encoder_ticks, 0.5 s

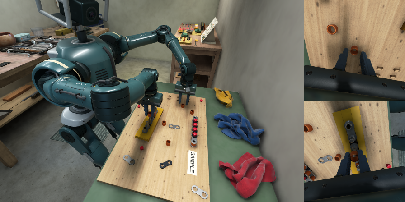R joints 105 26 -106 119 -83 75 7, 346 -53 944, 0 0 -100, -99 10 0, 19. L joints 105 29 -120 90 -76 67 -41, 500 147 903, 0 0 -100, -99 10 0, 31. Torso joints 382. Base. Camera 492 -609 1444, -19 78 -59, 97 24 1
3241,2338,841,3404,1104,2903,2126,19,3244,2377,677,3073,1186,2816,1580,31,382,0,0,2048

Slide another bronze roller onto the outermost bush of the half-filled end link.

3232,2328,835,3395,1099,2902,2127,0,3241,2375,677,3071,1185,2814,1581,31,382,0,0,2048
